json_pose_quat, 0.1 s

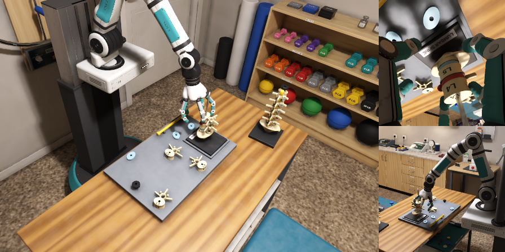R 537 35 146, 28 -3 -96, 96 -8 28, 98, tips 0 -59 147, 55 -18 147, 29 48 146, -29 49 146, -55 -18 147. Base. Camera 943 -790 921, -35 65 -68, 84 54 8
{"arm": {"position": [0.537, 0.035, 0.146], "rotation": [0.107, 0.729, 0.669, 0.095], "gripper": 0.098, "thumb": [0.000, -0.059, 0.147], "index": [0.055, -0.018, 0.147], "middle": [0.029, 0.048, 0.146], "ring": [-0.029, 0.049, 0.146], "little": [-0.055, -0.018, 0.147]}, "base": [0.000, 0.000, 0.000]}

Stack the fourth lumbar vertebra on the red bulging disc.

{"arm": {"position": [0.530, 0.035, 0.144], "rotation": [0.106, 0.729, 0.669, 0.095], "gripper": 0.123, "thumb": [0.000, -0.071, 0.147], "index": [0.067, -0.022, 0.147], "middle": [0.034, 0.064, 0.146], "ring": [-0.034, 0.065, 0.146], "little": [-0.067, -0.022, 0.147]}}
